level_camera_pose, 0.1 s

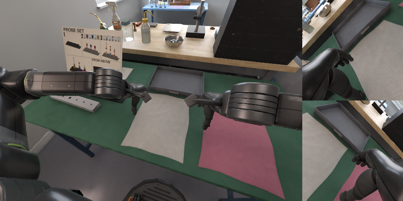R 183 369 244, 0 100 1, 15 -1 99, 85, tips 15 -3 124, 21 97 126, 4 97 125, -12 98 122, -28 98 106. L -62 393 325, 0 100 1, -43 1 -90, 86, tips 15 4 125, 21 -97 125, 4 -98 125, -12 -98 122, -27 -96 106. Base. Camera 1295, -3 75 66, 100 4 0
R546592311500600501515499599085t500500500i500500500m500500500r500500500l500500500 L484598331500600501457501410086t500500500i500500500m500500500r500500500l500500500 B500500500

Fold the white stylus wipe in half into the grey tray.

R534596316500600501513499599086 L484600331500600501457501410086m500499500l500498499
